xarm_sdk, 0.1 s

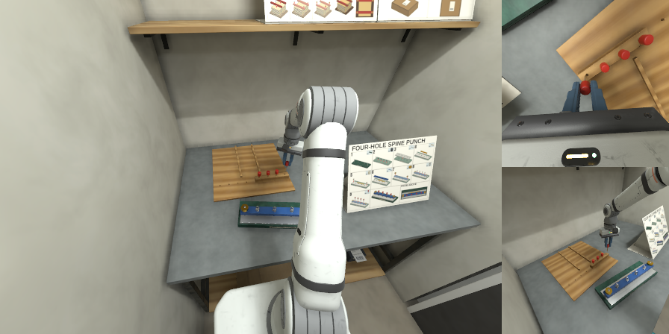R 626 -151 125, 0 0 -100, 52 86 0, 17. Base. Camera 7 136 692, 73 -13 -67, -17 -98 0
arm.set_servo_cartesian([625.6, -151.0, 124.5, 180.0, 0.0, 148.9])
arm.set_gripper_position(129)
base.move(0.0, 0.0, 0.0)

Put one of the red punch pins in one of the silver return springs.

arm.set_servo_cartesian([576.1, -142.5, 140.5, 180.0, -0.2, 148.9])
arm.set_gripper_position(63)
base.move(-0.1, 0.0, 0.0)
